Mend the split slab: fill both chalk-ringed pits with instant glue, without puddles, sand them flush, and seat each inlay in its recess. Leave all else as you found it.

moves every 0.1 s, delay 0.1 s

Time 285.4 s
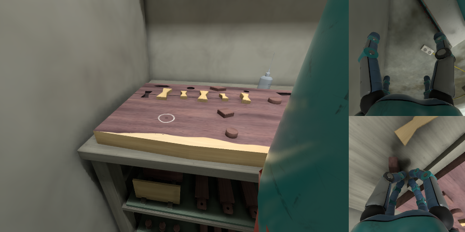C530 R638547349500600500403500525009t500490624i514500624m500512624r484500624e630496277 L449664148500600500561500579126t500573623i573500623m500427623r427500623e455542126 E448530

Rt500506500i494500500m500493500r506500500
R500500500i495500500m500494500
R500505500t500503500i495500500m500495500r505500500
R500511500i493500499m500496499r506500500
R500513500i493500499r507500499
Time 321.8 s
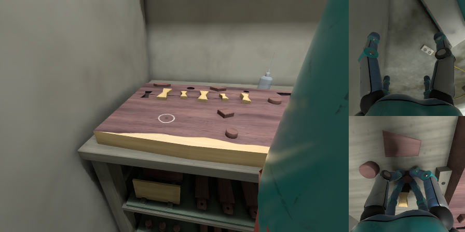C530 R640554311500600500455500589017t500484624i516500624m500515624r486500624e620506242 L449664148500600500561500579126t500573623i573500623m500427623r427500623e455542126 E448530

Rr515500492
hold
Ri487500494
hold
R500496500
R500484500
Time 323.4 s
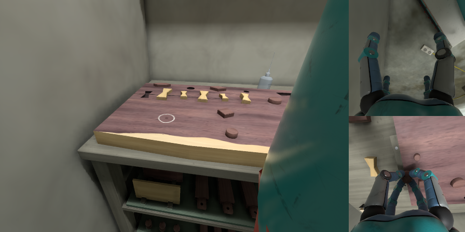C530 R617535335500600500456501590015t500485623i516500623m500514623r486500624e628502265 L449664148500600501561500579126t500573623i573500623m500427623r427500623e455542126 E448530

R465500537e502490543
R465500536e499489544
R465499537e497487544
R465499537e492491545
R464499536e490488544
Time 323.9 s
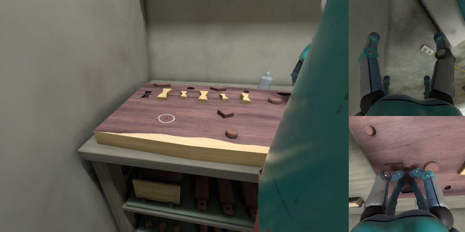C530 R597535356500600499456501590015t500485623i516500623m500514623r486500624e628496290 L449664149500600501561500579126t500573623i573500623m500427623r427500623e455542126 E448530

R465499536e488482544
R465499536e483487543
R465499537501500500500e478492542
R466500536
R472503529
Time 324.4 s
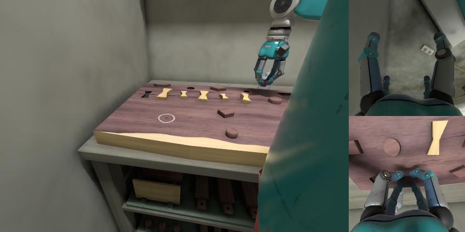C530 R577535376501600499456501590015t500485623i516500623m500514623r486500624e619490315 L449664148500600500561500579126t500573623i573500623m500427623r427500623e455542126 E448530

R480505521
R490503511
hold
hold
hold
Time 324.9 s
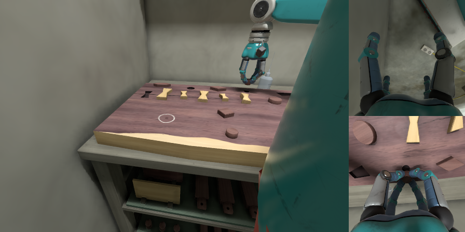C530 R570537383500600499456501590015t500485623i515500623m500514623r486500624e611488325 L449664148500600501561500579126t500573623i573500623m500427623r427500623e455542126 E448530

hold
R500499500
hold
Ri487499494m500486493r514499492
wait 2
R501507500
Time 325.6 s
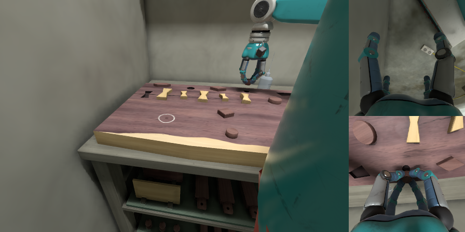C530 R570537383500600500456500590015t500485623i516500623m500514623r487500623e612488325 L449664148500600500561500579126t500573623i573500623m500427623r427500623e455542126 E448530

R502514499
R502514499
R501509500
R500504500
R500501500
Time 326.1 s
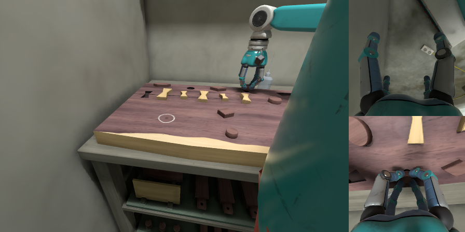C530 R571543383500600500456500590015t500485623i516500623m500514623r486500623e612491324 L449664148500600500561500579126t500573623i573500623m500427623r427500623e455542126 E448530

hold
hold
R501500499
R501502499
R500503499
R500503500
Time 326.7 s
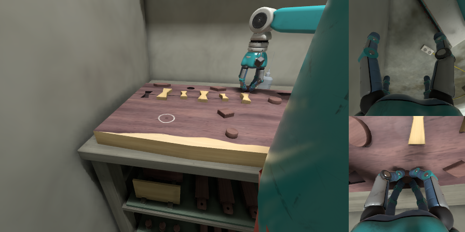C530 R571544383500600500456500590015t500485623i516500623m500514623r486500623e612491324 L449664148500600500561500579126t500573623i573500623m500427623r427500623e455542126 E448530

R500504500
R500505499
hold
hold
R500502500t500505498i493499497m500493497r507499497
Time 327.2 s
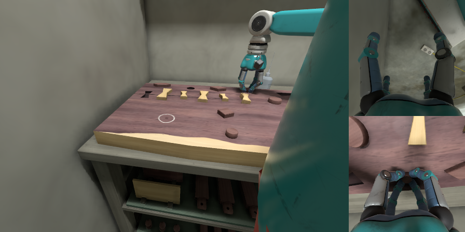C530 R571545383500600500456500590015t500485623i515500623m500514623r486500623e611492324 L449664148500600500561500579126t500573623i573500623m500427623r427500623e455542126 E448530

Rt500499500i499500500m500499500r501500500
Rt500499500i502500500m500502500r499500500
R500501499t500497500i503500500m500503500r497500500
Rt500497500i504500500m500504500r496500500
R501498499t500492500i508500500m500510500r490500500
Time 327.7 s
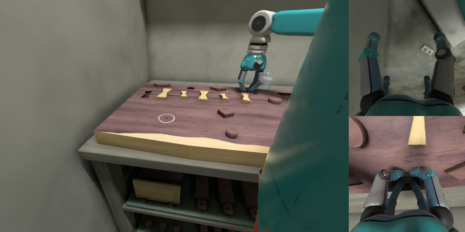C530 R571546383500600500456500590019t500483623i517500623m500515623r484500623e611492324 L449664148500600500561500579126t500573623i573500623m500427623r427500623e455542126 E448530

R505488496t500482499i519500500m500521500r480500499
R510478490500501500500i516500500
R522482478500505500500t500491500i510500500m500511500r489500500
R533491469500510500500
R538496465500511500500
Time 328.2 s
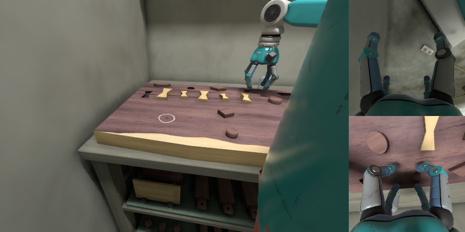C530 R578539376500600500461500592055t500466623i534500623m500534623r466500623e616490318 L449664148500600500561500579126t500573623i573500623m500427623r427500623e456542126 E448530

R538498464500511500500
R537499464499510500500
R537499464499510500500
R538499464500510500500
R538500464500510500500
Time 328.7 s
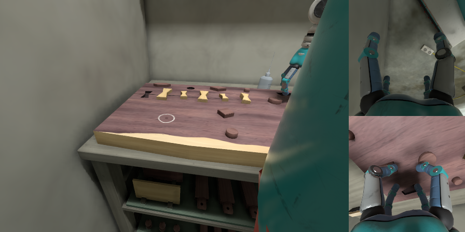C530 R599539356500600500480500598054t500466623i534500623m500534623r466500623e628493294 L449664148500600500561500579126t500573623i573500623m500427623r427500623e455542126 E448530

R538500464500510500500
R538499464500510500500e501508455
R538499464500510500500e497511457
R537499464499510500500e497503459
R537499465499510499500e494505462
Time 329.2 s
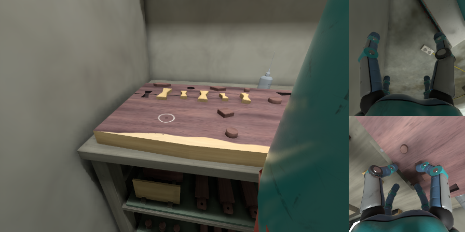C530 R620539336499600500499500600054t500466623i534500623m500534623r466500623e630495268 L449664148500600500561500579126t500573623i573500623m500427623r427500623e455542126 E448530

R538499465500510499500e490511465
R538500464500510500500
R538499464500510500500
R538498465500510500500e490506476
R537500465500510500500e489510480
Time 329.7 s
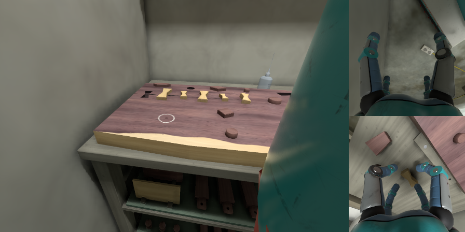C530 R642539316500600501518500598054t500466623i534500623m500534623r466500623e626497248 L449664149500600501561500579126t500573623i573500623m500427623r427500623e455542126 E448530

R533508468499509500500
R528513473499508499500
R518519483500505499500
R509522492e492515499
R502514498e494514502
